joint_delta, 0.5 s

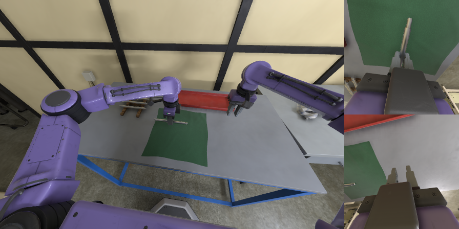R joints 116 44 69 88 -37 -107 76, 552 -233 111, 0 0 -100, -2 -100 0, 26. L joints 102 29 82 95 -46 -106 7, 501 70 60, -1 0 -100, -100 2 1, 13. Torso joints 732. Base. Head 8 48. Camera 128 11 528, 66 9 -74, 14 -99 0

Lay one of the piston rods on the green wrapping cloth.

R500501500501500501500500 L457419483478438564529515 B500500500 E500500
